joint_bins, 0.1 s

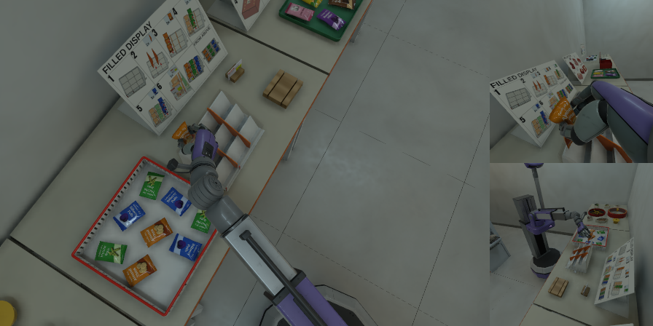R joints -5 102 152 -39 -47 99, 866 -4 211, 74 20 -64, 38 -91 15, 25, tips 18 28 122, 20 69 123, 4 66 123, -9 32 78, -18 32 70. Torso joints 534. Base. Camera 446 114 1097, 27 -21 -94, -60 -80 1

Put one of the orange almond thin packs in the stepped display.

129 122 125 124 133 133 60 128 128 128 128 128 128 128 128 128 128 128 128 128 128 128 128 128 128 128
